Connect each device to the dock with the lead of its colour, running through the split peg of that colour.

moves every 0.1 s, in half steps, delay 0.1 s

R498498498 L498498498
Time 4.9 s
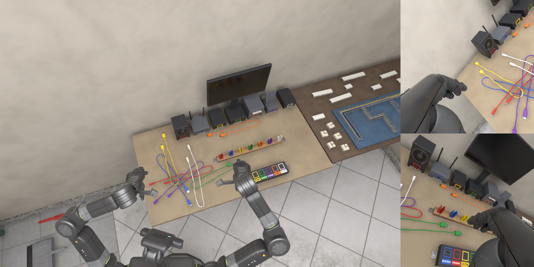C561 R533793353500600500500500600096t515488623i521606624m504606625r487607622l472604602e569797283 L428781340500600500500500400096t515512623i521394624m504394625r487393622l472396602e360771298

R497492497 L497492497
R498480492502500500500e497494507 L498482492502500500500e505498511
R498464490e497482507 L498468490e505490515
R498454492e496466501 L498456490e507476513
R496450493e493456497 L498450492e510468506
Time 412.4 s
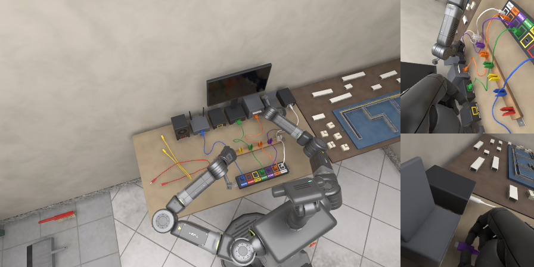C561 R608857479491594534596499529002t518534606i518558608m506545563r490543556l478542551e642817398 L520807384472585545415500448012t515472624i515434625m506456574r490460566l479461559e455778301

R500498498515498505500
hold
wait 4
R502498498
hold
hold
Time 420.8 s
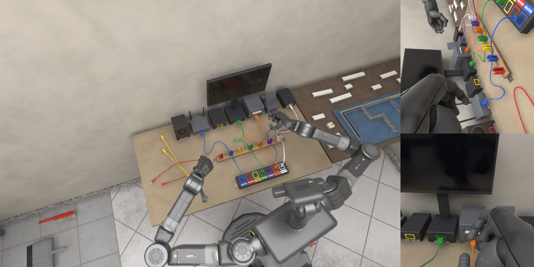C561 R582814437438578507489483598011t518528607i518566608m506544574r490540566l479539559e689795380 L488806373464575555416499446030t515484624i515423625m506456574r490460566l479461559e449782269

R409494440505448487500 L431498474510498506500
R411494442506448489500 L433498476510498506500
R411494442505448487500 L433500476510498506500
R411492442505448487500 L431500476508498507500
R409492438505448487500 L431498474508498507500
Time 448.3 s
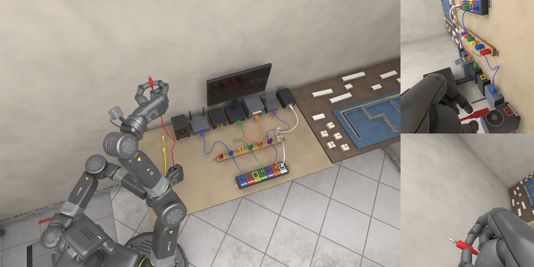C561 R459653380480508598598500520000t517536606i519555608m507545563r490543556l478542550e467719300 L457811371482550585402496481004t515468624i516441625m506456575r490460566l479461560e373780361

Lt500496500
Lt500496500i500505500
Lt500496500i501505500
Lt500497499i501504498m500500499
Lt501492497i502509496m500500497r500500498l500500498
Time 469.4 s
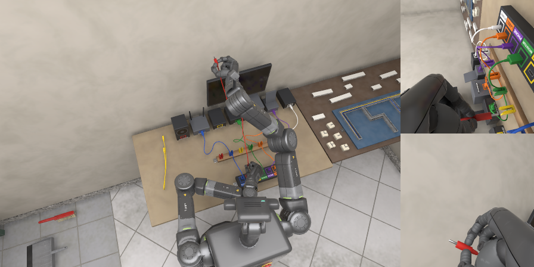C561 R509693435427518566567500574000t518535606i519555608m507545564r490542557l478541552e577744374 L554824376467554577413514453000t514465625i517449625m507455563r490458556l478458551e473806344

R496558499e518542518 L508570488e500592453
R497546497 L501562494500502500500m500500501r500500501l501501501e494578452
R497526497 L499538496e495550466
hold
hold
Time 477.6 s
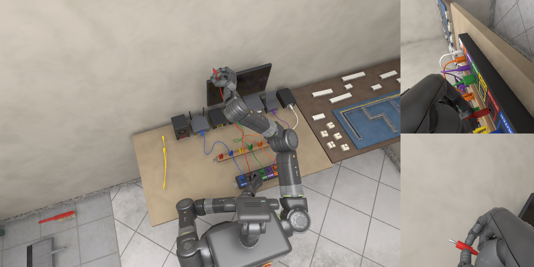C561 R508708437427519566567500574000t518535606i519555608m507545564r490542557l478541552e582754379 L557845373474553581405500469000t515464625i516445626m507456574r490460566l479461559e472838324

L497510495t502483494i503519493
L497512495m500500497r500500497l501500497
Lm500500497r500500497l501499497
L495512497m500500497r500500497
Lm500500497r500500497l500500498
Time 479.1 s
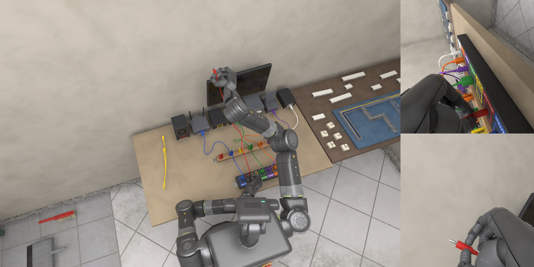C561 R508708436427519566567500574000t518535606i519555608m507545564r490542557l478541552e582754379 L557847373475552582405502470000t513461624i516446626m507455563r490459557l478459552e471839323

hold
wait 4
L497502497498500502500r500499499
L500492498500500500500t504477490i505526488m500500501r500499501
L500490498t503493497i502508496m500501505r500501504l500500503
L500488498t501508500i499491499m500500508r500502508l501502507
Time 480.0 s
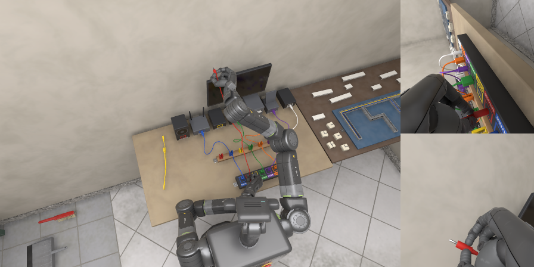C561 R508709437427519566567500574000t518535606i519555608m507545564r490542557l478541552e582754379 L557846373475552582405502470000t514462624i516446626m507455563r490457556l478459551e471839323

L499472496t500512500i498486499m500499507r500501505e503486514
L500452498t499513500i498485499m500500504
L494432510505500503500t500508500i499491500m500500502r500500502l500500502e501456541
L487416523511500504500t500502500i500498500m500500502e490430557
L478408538516500507500m500500502r500500502l500500501e476402567
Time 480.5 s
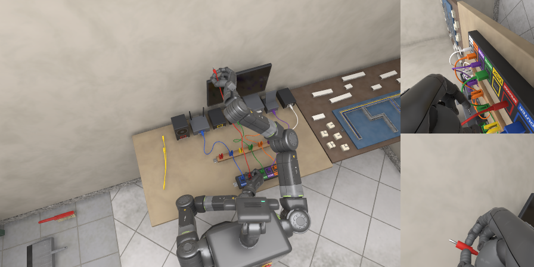C561 R508708436427519566567500574000t518535606i519555608m507545564r490542557l478541552e582754379 L556835374474549583405501470016t515475624i515432625m507455572r490459564l479461559e472834328

L471410547518500508500r500500502e467386563
L468408552521500510500m499501501e465398547
L468410552523500509500r500501501e471426527
L472414551522502507500m500501501e473444516
L474420549520502508500
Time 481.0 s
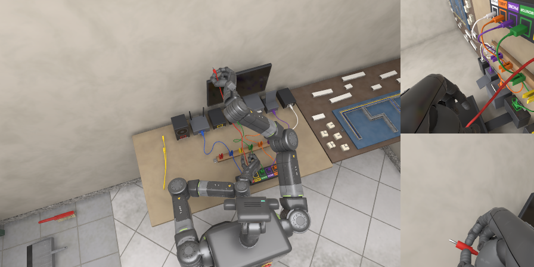C561 R508708437427519566567500574000t518535606i519555608m507545564r490542557l478541552e582754379 L549810388472531591405500470015t515474624i515432625m506456574r490460566l479461559e465809342

L478436538516500507500
L483450526511500506500
L490472512507500503500
hold
hold
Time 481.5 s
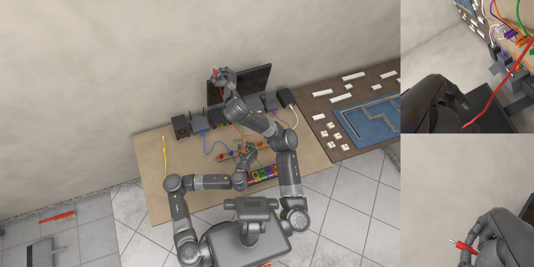C561 R508708437427519566567500574000t518535606i519555608m507545564r490542557l478541552e582754379 L545797396471521593404498471015t515474624i515433625m507457574r490460566l479461559e460800344

hold
hold
hold
L497500497
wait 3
L496498499t500496500i500503500
L494498499
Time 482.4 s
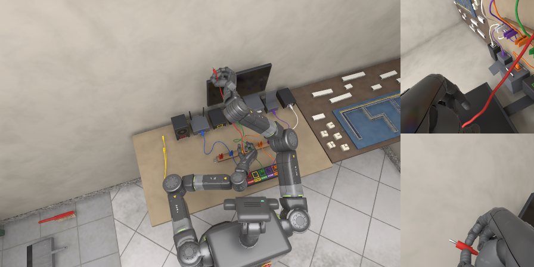C561 R508708437427519566567500574000t518535606i519555608m507545564r490542557l478541552e582754379 L545798396471520593404498471015t515474624i515433625m507457574r490460566l479461559e460800343

L493498497t500496500i500503500
Lt500496500i500504500
hold
Lt500497500i500504500
Lt500496500i500504500
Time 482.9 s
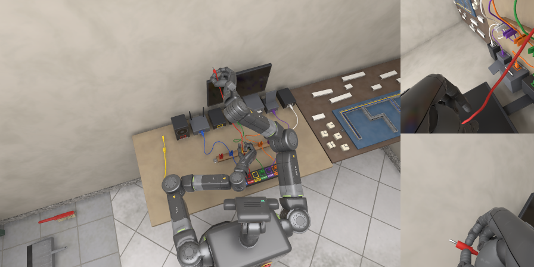C561 R508708437427519566567500574000t518535606i519555608m507545564r490542557l478541552e582754379 L544798396471520593404498471006t515468624i515438625m507457574r490460566l479461559e459801343

Lt500496500
Lt500496500i501504500
Lt500496500i501504500
Lt500496500i501504500
Lt500496500i500504500
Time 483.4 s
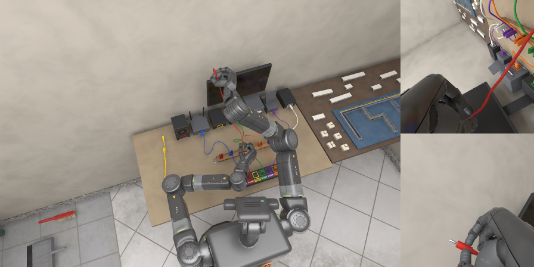C561 R508708437427519566567500574000t518535606i519555608m507545564r490542557l478541552e582754379 L544798396471520593404498471000t515462624i516444625m507457574r490460566l479461559e459801343

Lt500496500i500504500
Lt499495500i500505500
Lt500494499i501506499
Lt500493499i501507498
Li501505499
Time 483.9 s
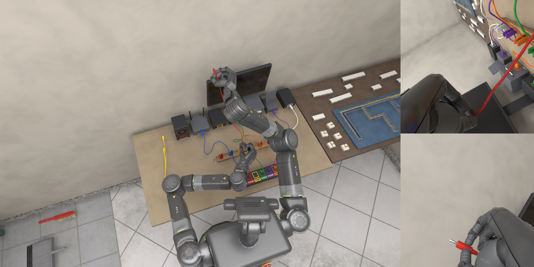C561 R508708437427519566567500574000t518535606i519555608m507545564r490542557l478541552e582754379 L544798396471520593404498471000t515461625i516446626m507457574r490460566l479461559e459801343

Lt501491497i502509497m500500499
R500510498500502500500 L494510499493500497500t502485494i503516494m500500497r500500497l500500498
R498528500498502498500 L482526500482500494500t502480491i504522491
R495548503497502497500 L470548503471500490500m500500497r500500497l501500497
R493564506497504495500 L461564507460500486500t502479492m500500497r500500497
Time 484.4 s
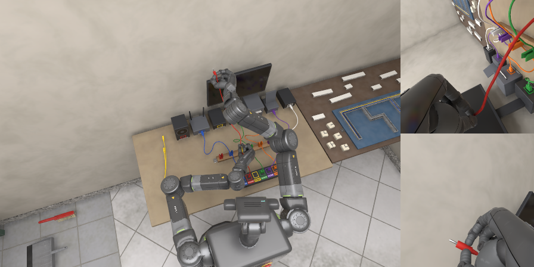C561 R508713437428520566568500574000t518535606i519555608m507545564r490542557l478541552e582756379 L542802397472529591404499471000t515460625i516446626m507456571r490460563l478461557e457802342

R493576508495506495500e510536510 L455576508453498484500m500500497r500500497l501499498
R495580507495506495500 L452576506451498484500m500500497r500500497l500500498
R497580507494504493500 L452582506449500483500m500500497r500500497l500500498
R495580507494504493500 L453582508449500483500m500500497l500500498
R496580509495504495500e505538505 L453580510451498482500m500500497r500499497l500499498e466510477
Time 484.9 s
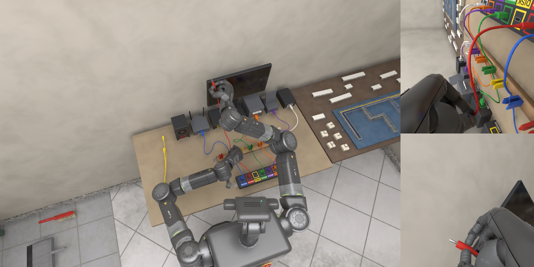C561 R507734440432527568571500571000t518535606i519555608m507545564r490542557l478541552e584766382 L530825398478569569404500470000t515460625i516446626m507456567r490460559l479460554e447809336

R495580507495504495500e507536505 L453580510451498484500m500500497l500499498
R499572506495504495500e503534503 L461574507460500486500m500499498
R498562502e505534503 L474564504474500491500m500499498r500499499l500499499
R498554498498502498500e509530502 L488556501487500495500m500499499l500499499
R500552498 L498554498r499499499
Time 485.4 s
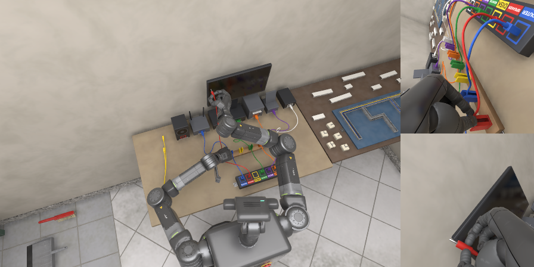C561 R507754442435532569573500568000t518535606i519555608m507545564r490542557l478541552e586776383 L521846400487590541405500470000t515460625i516446626m507455563r490459557l478459552e441812331

R500554500495502497500 L500542498r499499499
R498562502490504492500 L500528498r499498499
R497578507482506485500e489520498 L500512498
R494596511475508479500e481518498 Lr500499500
R499604513472510475500e475520497
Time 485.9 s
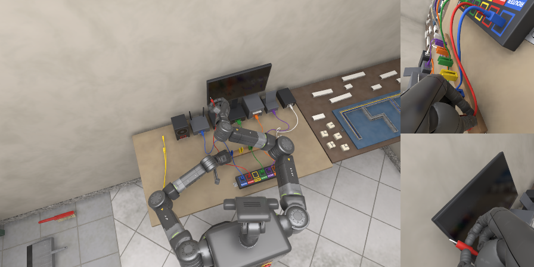C561 R506773443441543568575501566000t518535606i519555608m507545564r490542557l478541552e586783383 L520854400487591540405500470000t515460625i516446626m507455563r490457556l478458551e442817328

R509608514470512476500e477526497
R524600515473512477500e493522497
R539594512475510479500
R545576511478508482500
R537556508483506487500
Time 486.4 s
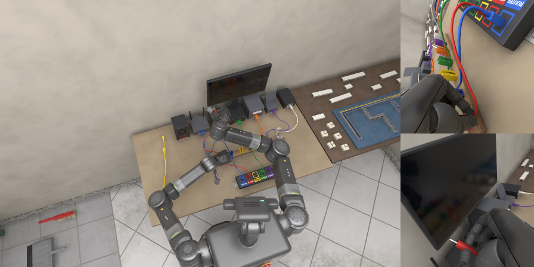C561 R513801447459570558582500558000t518535606i519555608m507545564r490542557l478541552e583790383 L520854400487591540405500470000t515460625i516446626m507455563r490457556l478458551e442817328

R524534505490504492500
R510514500
hold
hold
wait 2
R500496498
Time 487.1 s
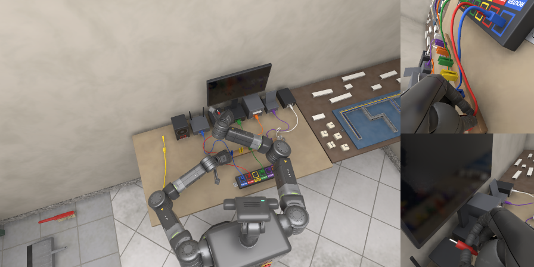C561 R517808448463575555583500556000t518535606i519555608m507545564r490542557l478541552e585793382 L520854400487591540405500470000t515460625i516446626m507455563r490457556l478458551e442817328

R502496500
L502498500
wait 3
Lt501483493i503517493m500500501r500500501l500500501
Lt501495497i501505497m500501505r500502504l501502503
Lt500508499i499492499m500501506r500502507l501502507
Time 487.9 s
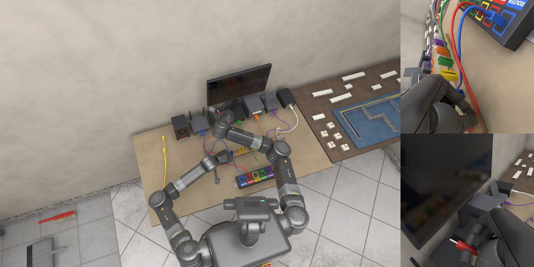C561 R517808448463575555583500556000t518535606i519555608m507545564r490542557l478541552e585793382 L521854400487591540405500470000t515461625i516446626m507455563r490457557l478458552e442817329

Lt500511499i499489499m500502506r500502508l500501504
Lt500513500i499487500m500500502l500500502
Lt500507500i499493500m500500502r500501503l500500502
Lt500502500m500500502
Li500501500r500500501
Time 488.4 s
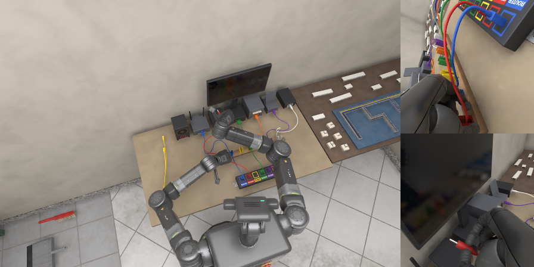C561 R517808448463575555583500556000t518535606i519555608m507545564r490542557l478541552e585793382 L521854400487591540405500470012t515472624i515434625m507457571r490460565l478460558e442817329

Lm500500502
Lm500500502l501500501
L499480496
L499454496m499500502
L490426492l500501501
L474410483
L446414469
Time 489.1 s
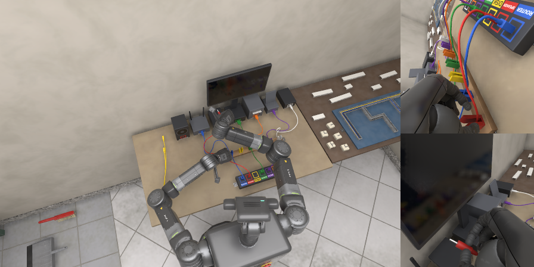C561 R517808448463575555583500556000t518535606i519555608m507545564r490542557l478541552e585793382 L520846399487590541405500470011t515472624i515435625m506457574r490460566l479460559e440813330

L418432453
L402450444
L397456443
L398458445
L400456444
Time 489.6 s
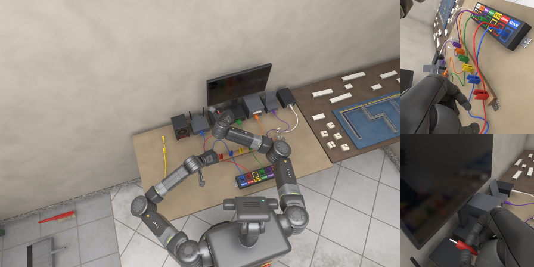C561 R517808448463575555583500556000t518535606i519555608m507545564r490542557l478541552e585793382 L499828388487590541405501470011t515472624i515435625m506457574r490460566l479461560e422805318

L399456442
L400456444e443464408
L397456443
L400456444
L400458444
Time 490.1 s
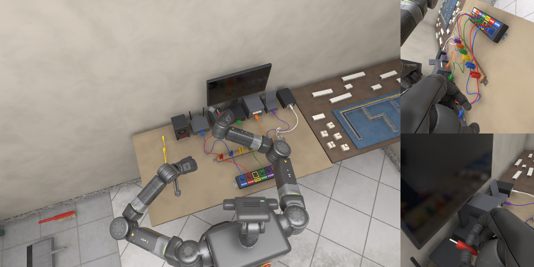C561 R517808448463575555583500556000t518535606i519555608m507545564r490542557l478541552e585792382 L472817374488590541405501470011t515472624i515435625m506457574r490460566l479461560e406797294

L404458447
L416462455
Rt499504499 L437472465
L462482478
L486490491
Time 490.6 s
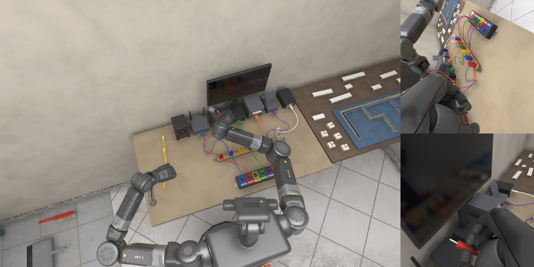C561 R517808448463575555583500556000t518535606i519555608m507545564r490542557l478541552e585792382 L448807361488590541405501470011t515472624i515435625m506457574r490460566l479461560e400790272

hold
L502498500
hold
hold
hold
R506498499 B500501500
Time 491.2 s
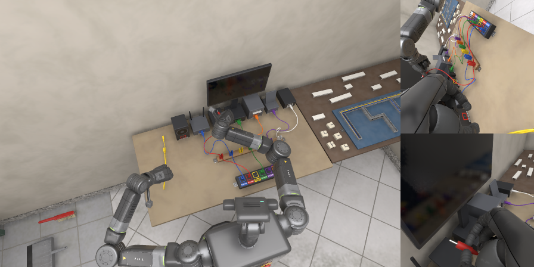C561 R517808448463575555583500556000t517535607i519555608m507545564r490542557l478541552e585793382 L446806360488591541405500470011t515472624i515435625m506457574r490460566l479461560e400789270

R508498500 B500502500
R508498500 B500503500
R508496500 B501503501
R510498500 B501504501
R513498501 B500505501
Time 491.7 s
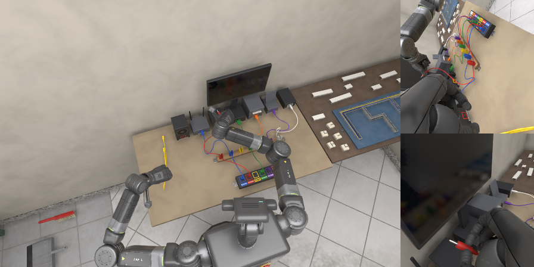C561 R517808448463575555583500556000t517535607i519555608m507545564r490542557l478541552e585793382 L445806360487591541405500469011t515472624i515435625m506457574r490460566l479461560e399789270

R515498501 B500505500
R516496500 B501505500
R519498502 B501506501
R519500504 B501507501
R519498502 B501508501
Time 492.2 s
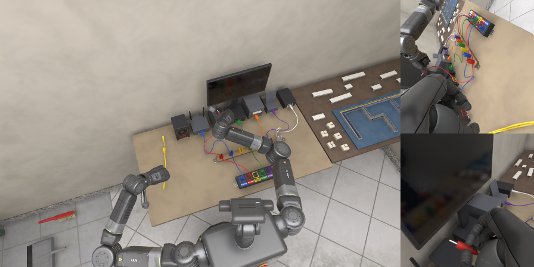C561 R517808448463575554583500556000t517535607i519555608m507545564r490542557l478541552e585793382 L442806359487591540405500469011t515472624i515435625m506457574r490460566l479461560e396789269

R519496502500502500500e515494501 B501508501
R521498502 B500508501
R523496503 B500509501
R527498502 B501510501
R525498503 B501510502
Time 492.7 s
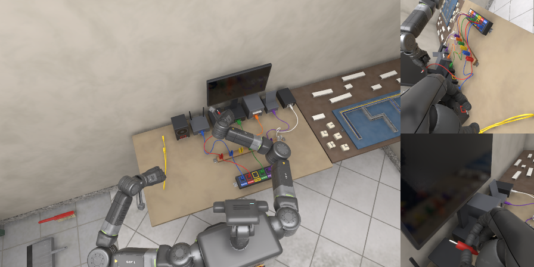C561 R518808448463575555583500556000t517535607i519555608m507545564r490542557l478541552e585793381 L437806357487591540405500469011t515472624i515435625m506457574r490460566l479461560e392789268

R526498505 B501510502
R528498506 B501511502
R529498504 B502512501
R529498504500502500500t501504498 B501512501
R532498505 B501512502
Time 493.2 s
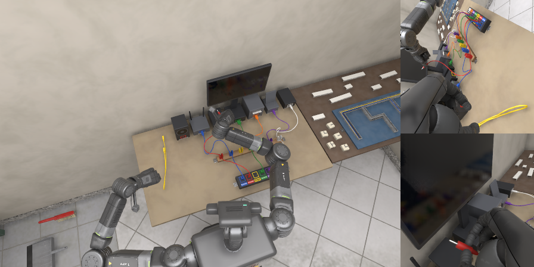C561 R518808448463575554583500556000t517535607i519555608m507545564r490542557l478541552e584793379 L431806356487591540405500468011t515472624i515435625m506457574r490460566l479461560e387789266

R531498503 B501513502
R534498505e528494496 B502514502
R534498505 B502514502
R532496505 B501514502
R536498506500502500500 B501514502
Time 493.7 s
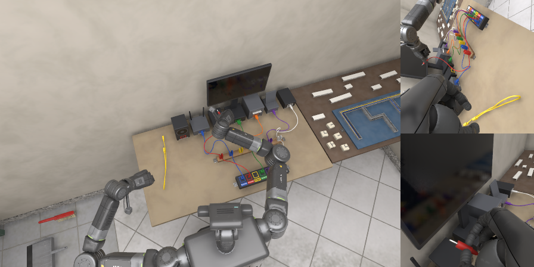C561 R517808448463575554583500556000t518535606i519555608m507545564r490542557l478541552e583793377 L423806353487591540405500468011t515472624i515435625m506457574r490460566l479461560e380789263

R538498506 B501515502
R538498506 B502515502
R536498506 B502516502
R536498506 B502516502
R538498506500502500500 B501516502
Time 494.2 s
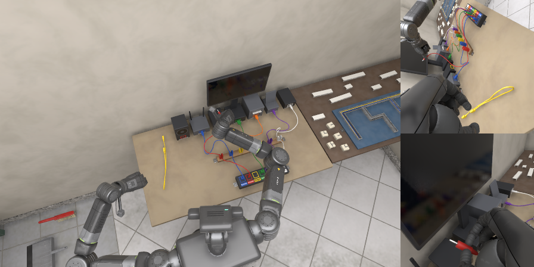C561 R518808449463575555583500556000t518535606i519555608m507545564r490542557l478541552e582794374 L415806351486591540406500467011t515472624i515435625m506457574r490460566l479461560e372789260

R540498506 B501516502
R542498505e530494489 B502517503
R542498505 B502517503
R539496508500502500500 B502517502
R541500507 B502517502
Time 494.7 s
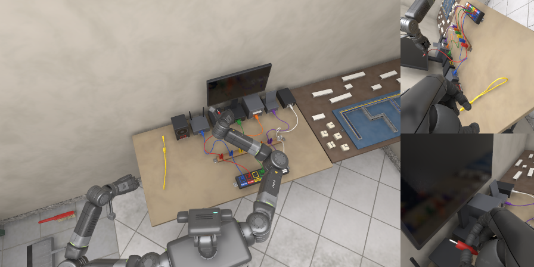C561 R518808448463575555583500556000t518535606i519555608m507545564r490542557l478541552e580793370 L405806348486591540406500466011t515472624i515435625m506457574r490460566l479461560e364789257

R541496507 B502517502
R543498507 B501518503
R543498507 B501518502
R542498505500502500500 B502518502
R542496505 B502518502
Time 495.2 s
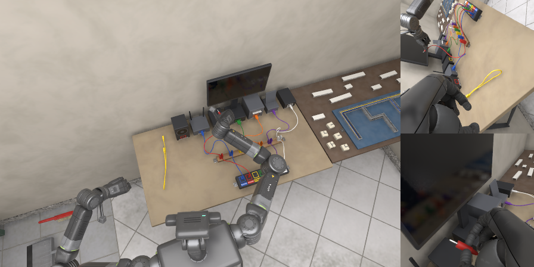C561 R518808448463575554583500556000t518535606i519555608m507545564r490542557l478541552e577793365 L396806344486591540406500465011t515472624i515435625m506457574r490460566l479461560e354789253

R543498507e526492488 B502518503
R541498507e526488488 B502517503
R543496507e526494486 B502517503
R543496507 B502518502
R542498505500502500500 L502498498 B502518502
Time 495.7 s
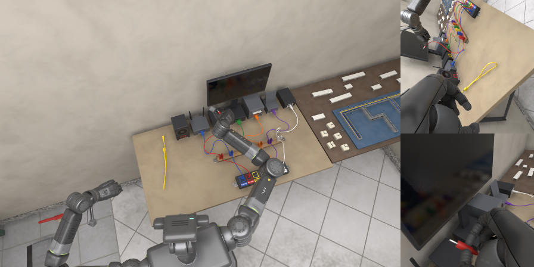C561 R518808449463575554583500556000t518535606i519555608m507545564r490542557l478541552e574792360 L386806341485591540407500464011t515472624i515435625m506457574r490460566l479461560e345789250

R541498507 B502518502
R541498507 B501518503
R543498507 B501518503
R542496505500502500500 B502518502
R540496506 B502517502
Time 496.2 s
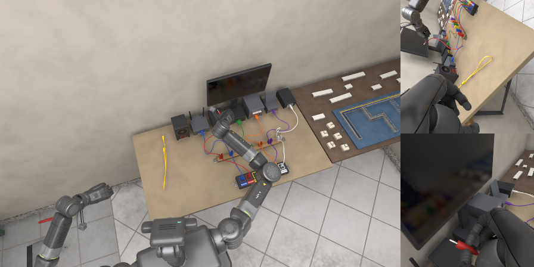C561 R518808449463576554583500556000t518535606i519555608m507545564r490542557l478541552e569791354 L376806338485591540407500464011t515472624i515435625m506457574r490460566l479461560e336789246

R541498507 B502517502
R540498506 B502517503
R540498506 B502517502
R536498506500502500500 B501516502
R538498506 B501516502
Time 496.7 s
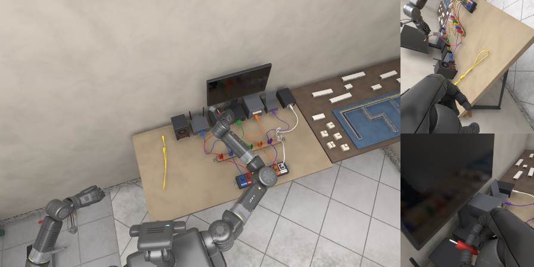C561 R518808449463576554583500557000t518535606i519555608m507545564r490542557l478541552e564791349 L366806335485591539407500463011t515472624i515435625m506457574r490460566l479461560e327789242

R538496504e516490488 B502516503
R536496504 B502516502
R534496507 B501515502
R534498507 B501515502
R536498504502502500500 B502515502
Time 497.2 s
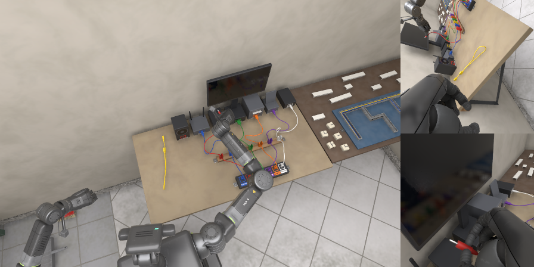C561 R518808449463576554582500557000t518535606i519555608m507545564r490542557l478541552e559789345 L357806331484591539407500462011t515472624i515435625m506457574r490460566l479461560e319789238

R536498504 B502515502
R529498504 B501514502
R529498504 B501513502
R531496503 B501513502
R532496505 B501513502
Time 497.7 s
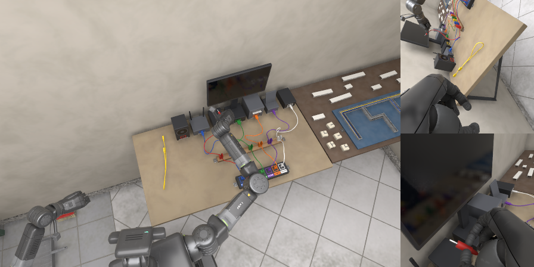C561 R518808449463575555583500556000t518535606i519555608m507545564r490542557l478541552e553789341 L350806328484591539408500461011t515472624i515435625m506457574r490460566l479461560e312789235

R528498504500502500500 B501512501
R525496503 B502511501
R526498505 B502511502
R526498505 B501511502
R523498503 B501511501
